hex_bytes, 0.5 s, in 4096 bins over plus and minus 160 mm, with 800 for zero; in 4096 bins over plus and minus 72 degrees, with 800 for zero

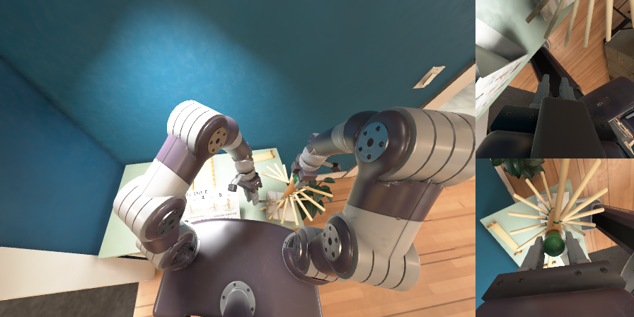R 244 585 298, 0 100 -1, -4 -1 -100, 42. L 62 638 235, 22 87 -44, 65 -47 -60, 24. Base. Camera 930, 0 82 57, 100 0 0

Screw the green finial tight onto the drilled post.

8047FF7FD8017FD1898C9800800800800800800BF3800800800
